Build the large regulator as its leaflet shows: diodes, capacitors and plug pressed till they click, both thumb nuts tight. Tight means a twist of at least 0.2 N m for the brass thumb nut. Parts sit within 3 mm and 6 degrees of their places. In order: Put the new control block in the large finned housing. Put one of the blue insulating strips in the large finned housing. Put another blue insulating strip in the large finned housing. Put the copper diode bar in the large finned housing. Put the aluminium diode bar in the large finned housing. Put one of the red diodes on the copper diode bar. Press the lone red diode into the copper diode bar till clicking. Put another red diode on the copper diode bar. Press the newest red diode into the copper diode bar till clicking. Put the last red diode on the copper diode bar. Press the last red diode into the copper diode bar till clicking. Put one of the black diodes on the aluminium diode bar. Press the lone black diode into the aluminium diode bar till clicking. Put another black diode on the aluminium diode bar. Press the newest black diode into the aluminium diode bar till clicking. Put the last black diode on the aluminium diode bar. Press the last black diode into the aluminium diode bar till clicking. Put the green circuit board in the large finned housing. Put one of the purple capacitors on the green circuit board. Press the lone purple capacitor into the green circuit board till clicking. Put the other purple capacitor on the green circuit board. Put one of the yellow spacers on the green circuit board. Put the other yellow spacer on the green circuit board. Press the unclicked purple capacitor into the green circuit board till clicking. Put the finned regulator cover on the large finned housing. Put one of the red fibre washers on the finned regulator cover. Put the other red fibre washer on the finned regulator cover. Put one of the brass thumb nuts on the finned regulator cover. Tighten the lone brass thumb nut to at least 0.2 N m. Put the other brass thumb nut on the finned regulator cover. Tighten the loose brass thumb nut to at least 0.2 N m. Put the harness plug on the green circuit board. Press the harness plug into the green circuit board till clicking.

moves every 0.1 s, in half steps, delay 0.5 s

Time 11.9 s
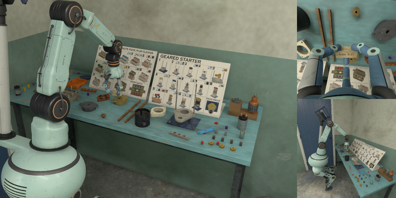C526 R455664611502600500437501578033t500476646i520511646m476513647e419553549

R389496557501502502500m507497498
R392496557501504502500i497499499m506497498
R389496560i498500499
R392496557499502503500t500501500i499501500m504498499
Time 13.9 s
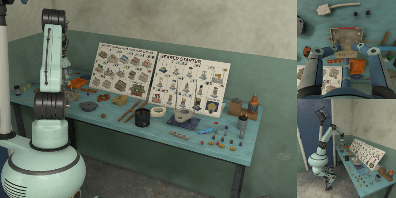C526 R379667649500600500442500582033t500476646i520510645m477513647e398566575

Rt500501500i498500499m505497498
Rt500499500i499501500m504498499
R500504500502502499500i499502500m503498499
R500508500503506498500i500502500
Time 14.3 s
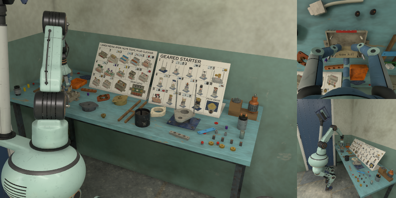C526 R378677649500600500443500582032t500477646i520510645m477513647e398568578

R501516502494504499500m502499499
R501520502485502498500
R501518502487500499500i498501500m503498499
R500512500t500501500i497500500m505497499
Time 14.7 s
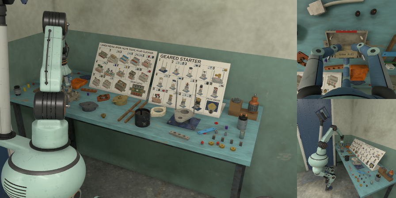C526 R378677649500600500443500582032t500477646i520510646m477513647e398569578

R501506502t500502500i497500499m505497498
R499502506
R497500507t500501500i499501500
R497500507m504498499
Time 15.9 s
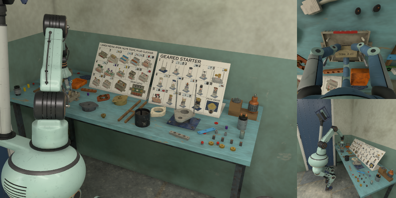C526 R378683650501600499445502583034t500475646i521510645m477513647e397572582

R500500500
Ri498500499
Rt500501500i499501500m503498499
Rt500501500i499500500m501500500
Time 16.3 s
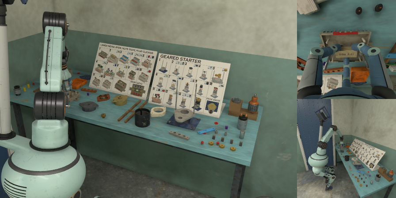C526 R378683649500600506445495583034t500476646i521511646m477513647e397569579

Rt500499500i501501500m499501500
Rt500497500i503502500m497502500
Rt500494500i505503500m496502500
Rt500493500i506505500m496502499
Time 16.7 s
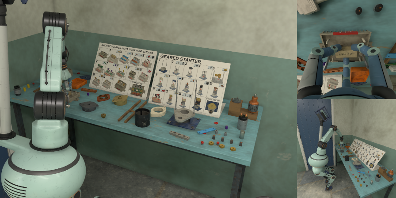C526 R378683649500600506445495583033t500476646i520510646m477513647e397569579

Rm498501499
Ri503503501
hold
hold
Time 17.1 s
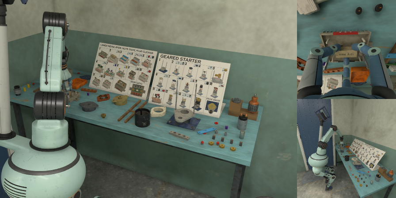C526 R378683649500600506445495583036t500475646i521511646m475514647e397569579

R500468500
R500438500
R499452498
hold
hold
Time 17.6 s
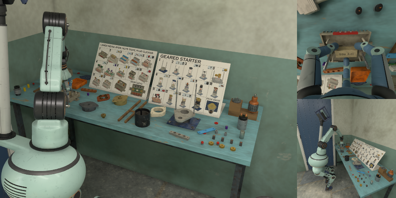C526 R378683649500600506445495583048t500468646i528516647m472516646e397569579

hold
R502500499t500499501
Rt500492503i506504502m494504503
Rt500480504i520512504m480512504
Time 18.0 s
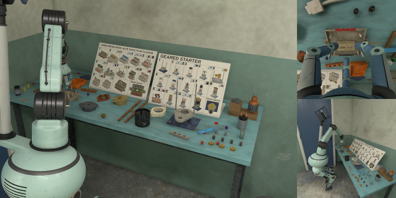C526 R378675649500600506445495583048t500468646i528516647m472516646e398566575

Rt500461502i534520502m467519502
Rt500460498i536520498m467519498
Rt500473497i526515496m474515496
Rt500486496
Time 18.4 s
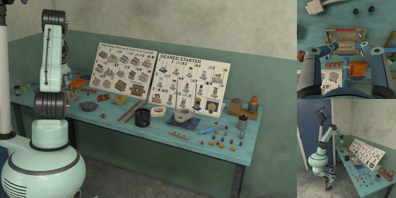C526 R378675649500600506445495583048t500468646i528516647m472516646e398566575

Rt500493498i505503498
hold
Rt500498500
R500498500t500501500
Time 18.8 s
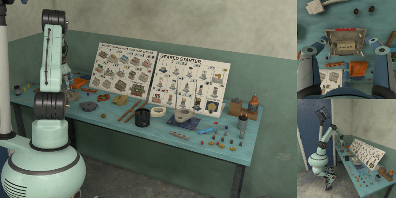C526 R378675649500600506445495583118t500432650i558534650m443533650e398566575

R500488500
R498476501
R494472506
R488470510t500506500i495497500m505497500
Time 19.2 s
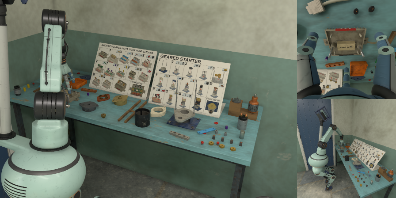C526 R378675649500600506445495583142t500418647i571541647m429541647e398566575

R480470517t500513500i489494500m510494500
R473474524500504500500t500512500m510494500
R467482530500516500500t500509500i491495500m509495500
R465492530500528500500t500506500i491495500m509495500
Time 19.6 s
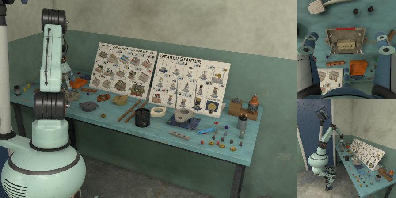C526 R378672649500600506445495583142t500418646i571541647m429541647e398565574

R465498530501534502500t500505500i491494500m509495500
R465500530501534502500t500505500i491494500m509495500
R465500530501534502500t500506500i491494500m509495500
R465502530501534502500t500507500i490495500m509495500
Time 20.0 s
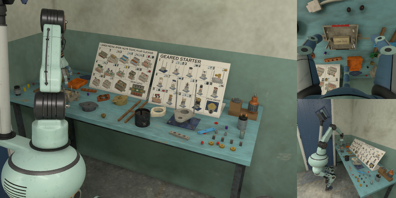C526 R374666653500600506446495584126t500429647i562536647m438536647e397566575

R465502530501534502500t500508500i490495500m509494500
R466500529501534502500t500508500i490495497m510494498
R466500532503534501500t500508500i490494493m510494494
R466500532503534501500t500508500i490494489m511494489
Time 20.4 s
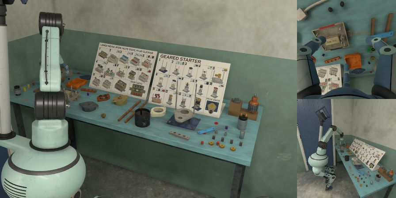C526 R367665659501600506467495594106t500436647i552530647m448530647e392570580

R465502530501534502500t500509499i491495489m510495488
R466502529501534502500t500512493i496498494m503498494
R466502529501534502500t500512490i497498496m503499496
R466504529503532501500t500511488i499499498m501499498
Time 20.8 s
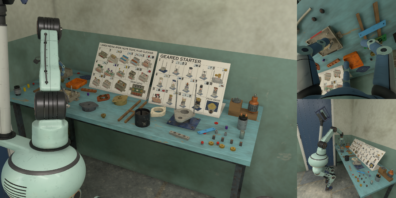C526 R359665666502600506492495600083t500446647i540523646m459523647e387577585

R468512528503530501500t500507497i496498497m504498497
R473520524501526502500t500499501i500500499m500500499
R477530520501516502500t500500499
R479538518t500501498i499499500m501499500
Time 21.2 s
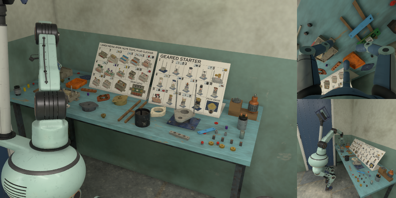C526 R352665671502600506515494599059t500455646i529517635m471517635e382585590

R482544516t500503498i495497498m505497498
R484548512t500501498i501500501m499500500
R486548511i502501501m498501501
R489546509t500500498m497502501
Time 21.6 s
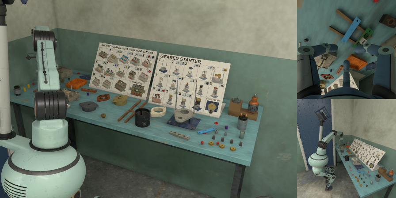C526 R345666677503600506538493592046t500468636i526515632m474515632e376595595

R494540506
R497530502
R500516500
hold
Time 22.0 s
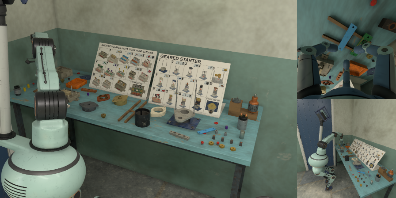C526 R341675681503600506542493590043t500468635i524514631m475514632e373604598

hold
hold
R500512500497500502500
R501522502492500503500
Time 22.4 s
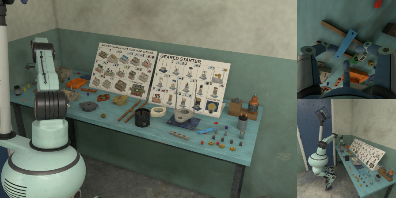C526 R339685683503600506542493590047t500469633i527515633m473516633e371610600

R502528503492502503500
R502526503492502503500
R503516501495500503500
hold
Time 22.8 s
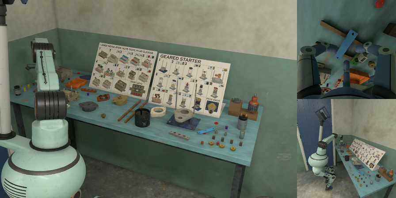C526 R339685683503600506542493590047t500469633i527515633m473516633e372610600

hold
Rt500504500i496498500m504498500
hold
Ri496498500m504497500
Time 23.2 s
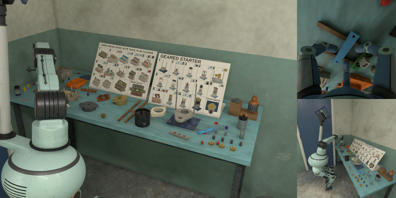C526 R339691683501600501543499590047t500469633i527515633m473516633e371618603

Rt500506500i496498500m504497500
Ri496498500m504497500
Ri496498500m504498500
Rt500503500i496498500m504498500
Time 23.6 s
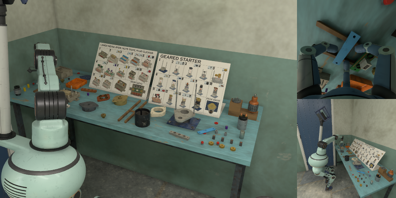C526 R339691683500600500543500590046t500469633i527515632m473516632e371619603

Rt500498500i496497500m504498500
Ri496497500m502499500
Ri496497500m499500500
Ri496497500
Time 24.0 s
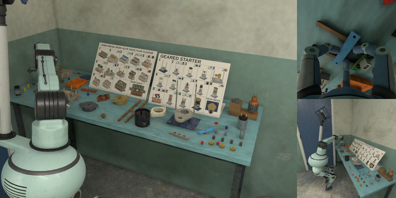C526 R339691683500600500543500590033t500476633i522513632m478512632e371619603

Ri496497500
Ri498499500
Rt500504498i498499498m503498498
Rt500506498i497498497m506497497
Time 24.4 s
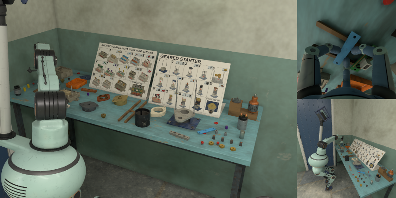C526 R339691683500600500543500590028t500475633i517510633m482511633e371619603

Rt500505498i497497497
Ri497496497m504497498
Rm502497499
Rt500504498m501497499
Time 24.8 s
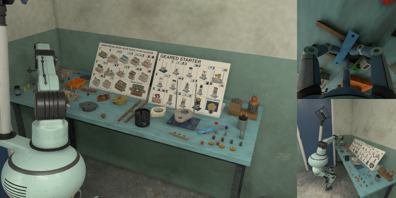C526 R339691683500600500543500590027t500474633i514508633m480511633e371619603

R500500500i498495498
R500492500
R500482500
R500478496
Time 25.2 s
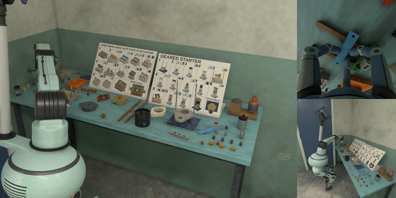C526 R339691683500600500543500590023t500476632i513509632m485511631e371619603

R502482489500496500500t500505498m500499500
R508484476502472499500
R512486464502446499500
R515486453502432499500
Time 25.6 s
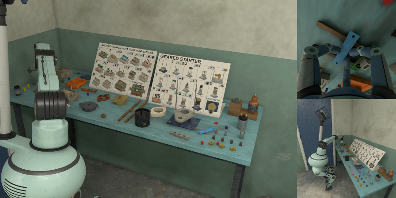C526 R339691683500600500543500590022t500476633i512509632m485510631e371619603

R518490446502426496500t500505497i500495499m499499500
R518490443502426496500
R518490443501424497500
R519492445500424496500
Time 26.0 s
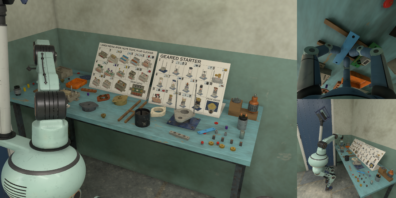C526 R340687680500600501534499594022t500476633i511509632m485509631e373610601

R520492447501424494500
R521492451501426494500
R523490454498424494500
R526492459498424494500
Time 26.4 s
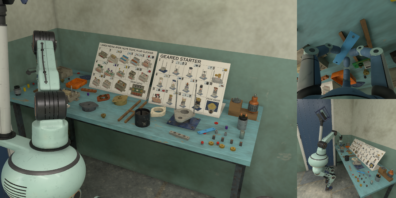C526 R343685671501600503488497599022t500476633i512509632m485509631e377592594

R528492463500426493500
R531492466500426493500
R532492472500426493500
R534492476499426491500
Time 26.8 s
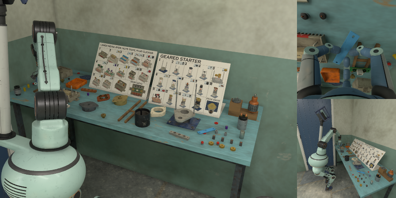C526 R348683659502600506436497577022t500476633i512509632m485510631e382579586

R536492479499424491500
R537492483499424491500
R538492485498426489500
R539492487498426489500
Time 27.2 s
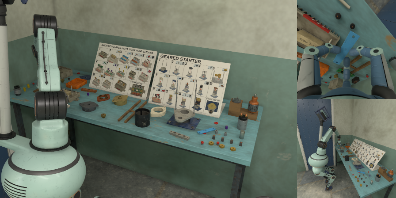C526 R355681650504600509403501524022t500476633i512509632m485510631e386572580

R542492487498426489500
R540494489500426488500
R536496489500430488500
R525514491499454491500
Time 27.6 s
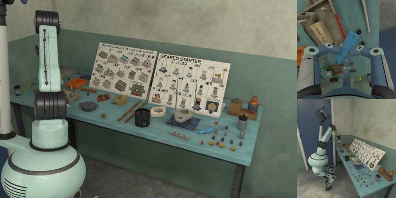C526 R362679645504599511406508468022t500476633i512509632m485510631e390567575

R511530495500480496500
R503524498499494498500
hold
R500500500500500500500
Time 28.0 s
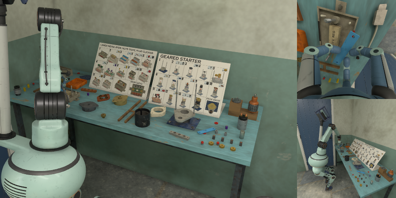C526 R370678643506599513433513427022t500476633i512509632m485510631e395563571

R500500500
R500502500m499498501
R502510499506502501500
R502516499509504503500
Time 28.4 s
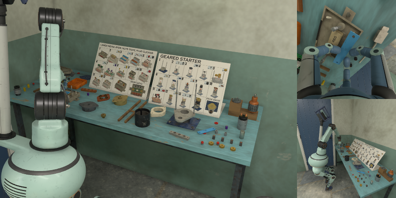C526 R375682641507599514458516411022t500476633i512509632m485510631e395564572

R502516499
R500514500
hold
hold
hold
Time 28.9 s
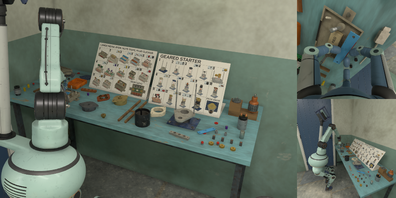C526 R375683641506598517457518412022t500476633i512509632m484510632e395564572

Rt500503498i500497499m500499499
Rt500501500i499500500m501500500
Rt500498500i502501500m498501500
Rt500495500i504502500m496502500
